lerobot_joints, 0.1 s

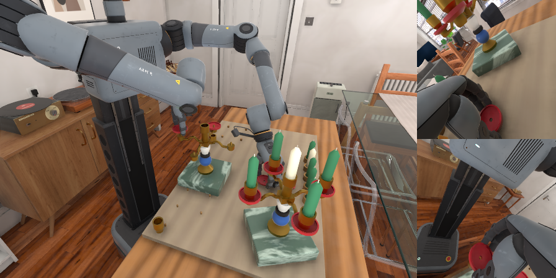R joints 103 54 -111 106 -33 64 74, 360 -17 211, -1 -1 -100, -86 50 0, 43, tips 16 12 124, 26 73 125, 6 71 124, -14 43 56. L joints 80 53 -106 80 -105 21 -145, 619 127 32, 1 0 -100, -91 41 -1, 48, tips 17 -11 124, 26 -75 125, 6 -75 125, -13 -40 66. Torso joints 741. Base. Camera 869 -441 567, -57 63 -53, 75 67 -1
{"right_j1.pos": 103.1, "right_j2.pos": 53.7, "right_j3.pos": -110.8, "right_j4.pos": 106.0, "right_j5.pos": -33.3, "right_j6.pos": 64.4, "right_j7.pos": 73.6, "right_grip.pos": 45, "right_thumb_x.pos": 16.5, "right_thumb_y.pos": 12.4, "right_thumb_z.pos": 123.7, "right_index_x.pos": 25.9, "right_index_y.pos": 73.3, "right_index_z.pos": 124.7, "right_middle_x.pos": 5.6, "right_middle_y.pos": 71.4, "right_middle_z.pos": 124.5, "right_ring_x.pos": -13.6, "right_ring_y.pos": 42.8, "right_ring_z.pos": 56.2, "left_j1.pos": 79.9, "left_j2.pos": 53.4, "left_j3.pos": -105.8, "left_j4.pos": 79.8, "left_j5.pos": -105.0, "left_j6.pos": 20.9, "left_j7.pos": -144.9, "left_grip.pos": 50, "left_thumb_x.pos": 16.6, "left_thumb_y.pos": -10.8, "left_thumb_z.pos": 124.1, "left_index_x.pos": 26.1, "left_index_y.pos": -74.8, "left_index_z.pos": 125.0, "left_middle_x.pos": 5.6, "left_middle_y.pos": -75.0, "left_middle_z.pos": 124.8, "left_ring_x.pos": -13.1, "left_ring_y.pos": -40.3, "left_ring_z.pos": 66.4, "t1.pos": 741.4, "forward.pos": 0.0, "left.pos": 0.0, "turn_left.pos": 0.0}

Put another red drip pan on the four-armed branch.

{"right_j1.pos": 103.0, "right_j2.pos": 53.6, "right_j3.pos": -110.8, "right_j4.pos": 105.7, "right_j5.pos": -33.2, "right_j6.pos": 64.5, "right_j7.pos": 73.5, "right_grip.pos": 30, "right_thumb_x.pos": 17.9, "right_thumb_y.pos": 29.8, "right_thumb_z.pos": 121.7, "right_index_x.pos": 24.9, "right_index_y.pos": 64.2, "right_index_z.pos": 122.9, "right_middle_x.pos": 5.6, "right_middle_y.pos": 65.0, "right_middle_z.pos": 122.6, "right_ring_x.pos": -13.4, "right_ring_y.pos": 42.3, "right_ring_z.pos": 56.6, "left_j1.pos": 79.8, "left_j2.pos": 53.2, "left_j3.pos": -105.8, "left_j4.pos": 79.6, "left_j5.pos": -106.4, "left_j6.pos": 20.7, "left_j7.pos": -143.8, "left_grip.pos": 30, "left_thumb_x.pos": 18.6, "left_thumb_y.pos": -37.4, "left_thumb_z.pos": 119.0, "left_index_x.pos": 25.0, "left_index_y.pos": -62.6, "left_index_z.pos": 121.9, "left_middle_x.pos": 5.6, "left_middle_y.pos": -62.8, "left_middle_z.pos": 120.8, "left_ring_x.pos": -13.1, "left_ring_y.pos": -40.3, "left_ring_z.pos": 63.9, "t1.pos": 741.2, "forward.pos": 0.1, "left.pos": 0.0, "turn_left.pos": 0.0}
